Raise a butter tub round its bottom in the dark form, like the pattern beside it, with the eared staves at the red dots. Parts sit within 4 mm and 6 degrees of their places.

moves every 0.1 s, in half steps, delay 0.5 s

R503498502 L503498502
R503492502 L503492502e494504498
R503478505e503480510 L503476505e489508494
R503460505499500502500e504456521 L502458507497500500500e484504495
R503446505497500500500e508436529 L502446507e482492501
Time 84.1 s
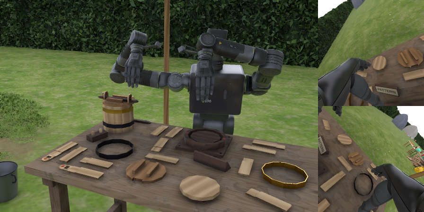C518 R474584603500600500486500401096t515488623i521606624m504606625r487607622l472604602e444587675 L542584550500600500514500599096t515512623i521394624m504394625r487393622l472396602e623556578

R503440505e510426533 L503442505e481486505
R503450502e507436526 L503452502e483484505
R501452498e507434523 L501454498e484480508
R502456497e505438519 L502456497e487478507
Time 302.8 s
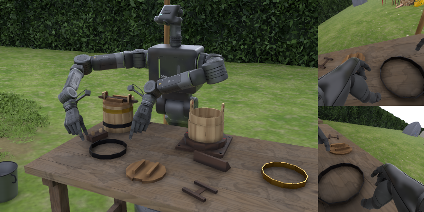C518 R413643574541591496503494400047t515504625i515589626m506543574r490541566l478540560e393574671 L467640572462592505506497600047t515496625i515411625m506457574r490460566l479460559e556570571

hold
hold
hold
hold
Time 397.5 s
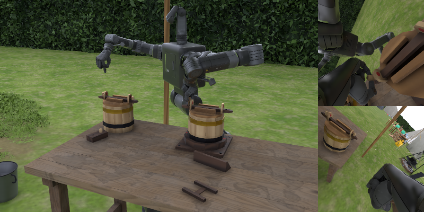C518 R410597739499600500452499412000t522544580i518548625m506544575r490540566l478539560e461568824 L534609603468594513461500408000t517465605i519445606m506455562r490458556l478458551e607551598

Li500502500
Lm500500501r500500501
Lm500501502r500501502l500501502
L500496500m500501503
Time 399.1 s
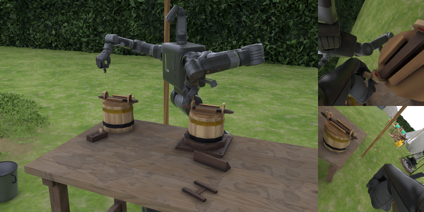C518 R410597739499600500452500412000t522544580i518548625m506544575r490540566l478539560e461568824 L536610603468594514461500408000t517461605i519449607m506456566r490458559l478459554e608550599

Lt501501500i500497500m500501505r500502503
L500498500t500502501i499494500m500500504r500502504
Lm500499504r500502503l500500502
Lt500502500m500500503r500500502
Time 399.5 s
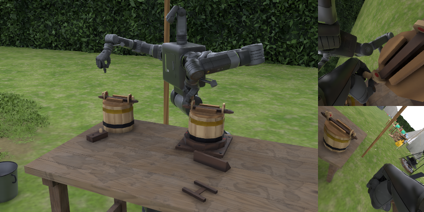C518 R410597739499600500452500412000t522544580i518548625m506544575r490540566l478539560e461568824 L536610603468594514461500408000t517461606i519449608m506456567r490458559l479459554e608550599

Lm499500504r500500502
Ll500500502
Lm500500501r500499501
Lr500499501l501501502
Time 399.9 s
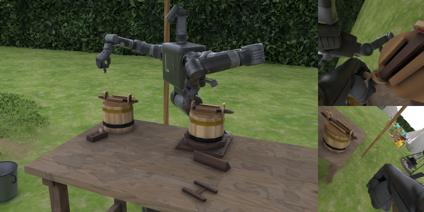C518 R410597739499600500452500412000t522544580i518548625m506544575r490540566l478539560e461568824 L536610603468594514461500408000t517462606i519444608m507456571r490461564l478460556e609550599

hold
hold
hold
hold
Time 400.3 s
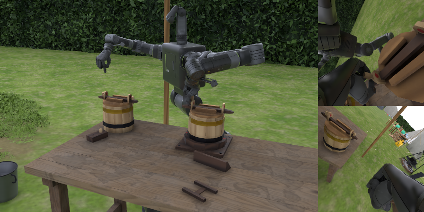C518 R410597739499600500452500412000t522544580i518548625m506544575r490540566l478539560e461568824 L536610603468594514461500408000t517464606i518443608m506456575r490460565l478460558e609550599

L500498500
L503498500
L504498498
L504500498
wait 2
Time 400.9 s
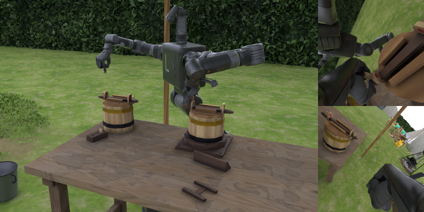C518 R410597739499600500452500412000t522544580i518548625m506544575r490540566l478539560e461568824 L536610603468594514461500408000t517464606i518443608m506456575r490460566l479460559e609550599

Lt500498500i500503500
Lt500496500i500505500
Lt500501500i500503500
Lt501499499i501502498m500500499r500500499
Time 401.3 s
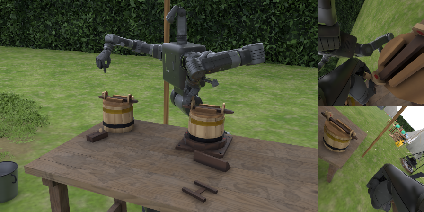C518 R410597739499600500452500412000t522544580i518548625m506544575r490540566l478539560e461568824 L538610603468594514461500408000t517464606i518443608m506456575r490460566l479460559e609550600

Lt501496498i501503497m500500497r500500497l500500498
Lt501495498
Li500504498m500500497r500500497l501500497
Lm500500497r500500497
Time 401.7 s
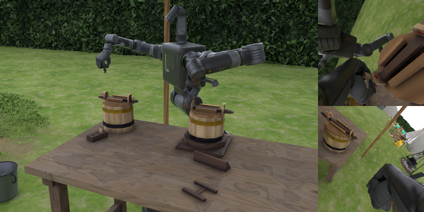C518 R410597739499600500452500412000t522544580i518548625m506544575r490540566l478539560e461568824 L538610603468594513461500408000t517463606i518444609m506456574r490460566l479460559e609550600

Lm500500497r500500497l501500498
Lm500500497r500500497l500500498
hold
Lm500500497r500500497l500500498
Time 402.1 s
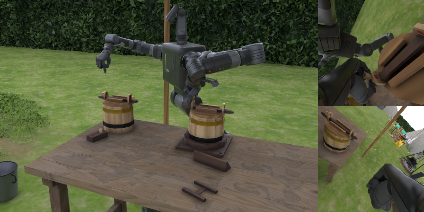C518 R410597739499600500452500412000t522544580i518548625m506544575r490540566l478539560e461568824 L538610603468594513461500408000t518463606i519445608m506456572r490460564l479460558e609550600

L496498499
L494496501m500500497r500499498l500499498
L492494501499504494500
L488496503495510483500t500498499i500502499r499498500l500499499
L484500500491514475500l500499500
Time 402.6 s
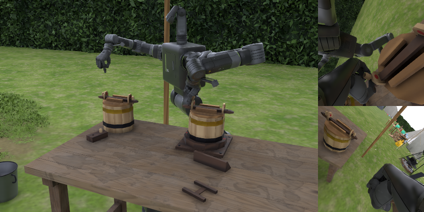C518 R410597739499600500452500412000t522544580i518548625m506544575r490540566l478539560e461568824 L538610603468594513461500408000t518463606i519445608m506456568r490460560l479460554e609550600

L484502500492516471500m500500501l500500501
L484500500492516471500r500500501
L485498503491516470500
L489500501491512475500
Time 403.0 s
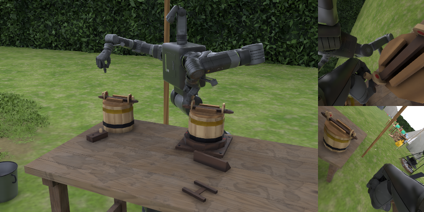C518 R411597739499600500452499412000t522544580i518548625m506544575r490540566l478539560e461568824 L537609603473595513458501409000t518463606i519445608m507456565r490459557l479459552e606550597

hold
L497498500500502497500
hold
hold
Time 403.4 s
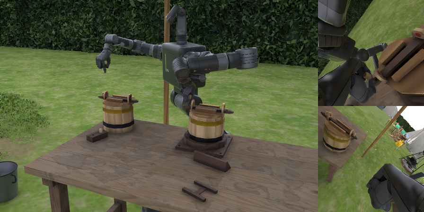C518 R410597739499600500452500412000t522544580i518548625m506544575r490540566l478539560e461568824 L535609603495599509449505414000t517463606i519445608m507456566r490458559l478459553e595555587

L504504498498500493500
L508508496496500486500
L507510498497500488500
L500508500
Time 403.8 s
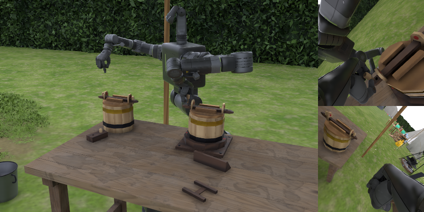C518 R410597739499600500452500412000t522544580i518548625m506544575r490540566l478539560e461568824 L534609603500600508446507416000t517463606i519445608m507456566r490458559l478459553e592557584

L497506500498500499500
L497506500
L500506500
L500506500
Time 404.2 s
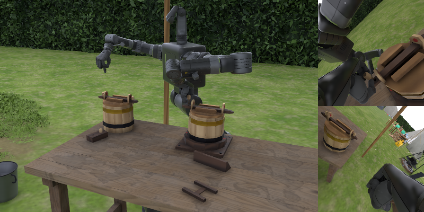C518 R410597739499600500452500412000t522544580i518548625m506544575r490540566l478539560e461568824 L536611603507600506447509416000t517463606i519445608m507456566r490458559l478459553e590557583

hold
hold
hold
L497500500
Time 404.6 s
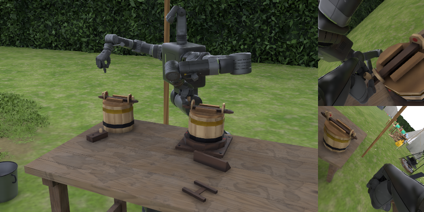C518 R410597739499600500452500412000t522544580i518548625m506544575r490540566l478539560e461568824 L536612603507600505447508416000t517463606i519445608m507456566r490458559l478459553e590558583

L497502500
L500504500
L500502500i500501499m500500501l500500501
Lt500499500i500501500l500500501
L498498499t500501500i500499500m500500499l500500499
Lt500502500i500499500m500500499l500500499
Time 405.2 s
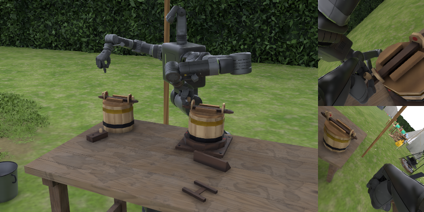C518 R410597739499600500452500412000t522544580i518548625m506544575r490540566l478539560e461568824 L535613603507600505447508416000t517463606i519444608m507456566r490458559l478459553e590558583

Lt500502500i500498500
hold
Li500498500m500500502r500500501l501500501
Lm500500505r500501503l501501503
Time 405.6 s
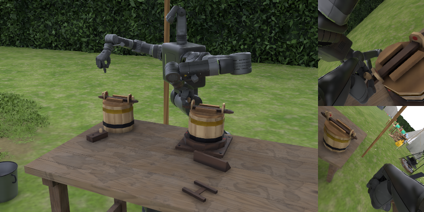C518 R410597739499600500452500412000t522544580i518548625m506544575r490540566l478539560e461568824 L536613603507600505447508416000t517463606i518444608m507456566r490458559l478459554e590558583

Lt500502500i499497499m500500506r500501505l501501504
L497496500t500506500i499494499m500500505r500501505l500501504
Li499495500r500501503l500501503
Lm500500502r500500502l500500502
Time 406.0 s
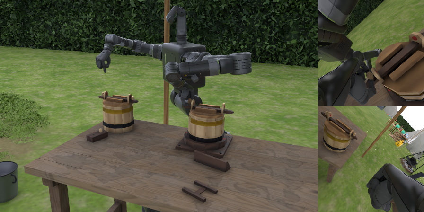C518 R410597739499600500452500412000t522544580i518548625m506544575r490540566l478539560e461568824 L536613603507600505447508416001t517465606i518442608m507456566r490458559l478459553e590558583

Lm500500502
L500498500r500500501l501500501
hold
hold
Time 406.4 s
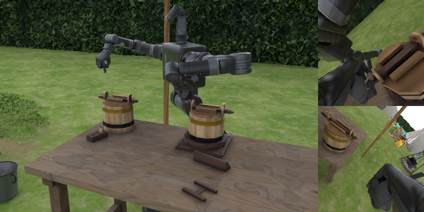C518 R410597739499600500452500412000t522544580i518548625m506544575r490540566l478539560e461568824 L536613603507600505447508416007t517469606i518437607m507456572r490460564l478461557e590558583

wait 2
L498488499t500505500i500495500
L497474500502500501500
L490462497503500505500
L477458494505500509500
L453470486511500519500
L429490477516502525500
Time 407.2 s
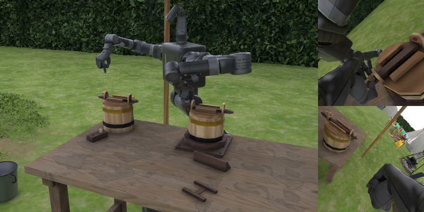C518 R410597739499600500452500412000t522544580i518548625m506544575r490540566l478539560e461568824 L536613603507600505447508416010t517471606i517435608m507456574r490460566l479461559e590558583

L409502470516502525500
L399504464514502524500
L396504464513502523500
L395504466510502520500
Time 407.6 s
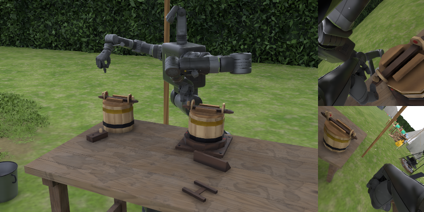C518 R410597739499600500452500412000t522544580i518548625m506544575r490540566l478539560e461568824 L532605602502600508446508416017t517476606i517430608m507456574r490460566l479461559e589559582

L393506467509502517500
L394508470508502516500
L393510474506500515500e402542495
L394512480504500514500e403530500
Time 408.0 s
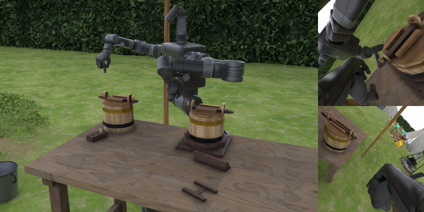C518 R410597739499600500452500412000t522544580i518548625m506544575r490540566l478539560e461568824 L513605596484597519444507418017t517476606i517430608m507456574r490460566l479461559e575570576

L391516486504502511500e404516506
L391520490504502511500e401502509
L390522498503502512500e405498514
L394524506501502511500e407502521
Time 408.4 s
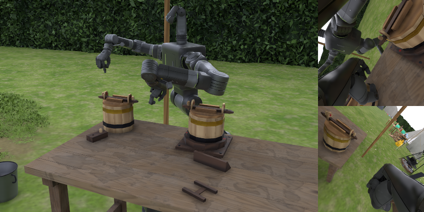C518 R410598739499600500452500412000t522544580i518548625m506544575r490540566l478539560e461568824 L491607589473593527442506419017t517476606i517430608m507456574r490460566l479461559e555581572

L397530518501502508500
L401534529499502507500
L410540544498502506500
L418546555496502505500
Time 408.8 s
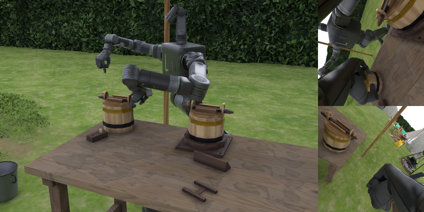C518 R410598739499600500452500412000t522544580i518548625m506544575r490540566l478539560e461568824 L468610586466589531440505420017t517476606i517430608m507456574r490460566l479461559e535583574

L428552566494502501500
L436554572493502499500
L446556575491502495500e448514540
L452560574488502493500
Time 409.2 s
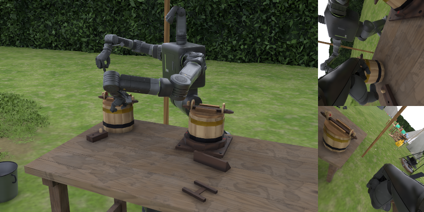C518 R410598739500600500452500412000t522544580i518548625m506544575r490540566l478539560e461568824 L446617590462586533439503421017t517476606i517430608m507456574r490460566l479461559e516585581

L457556558486502492500
L465548538487502490500
L478528518
L493508505497500498500
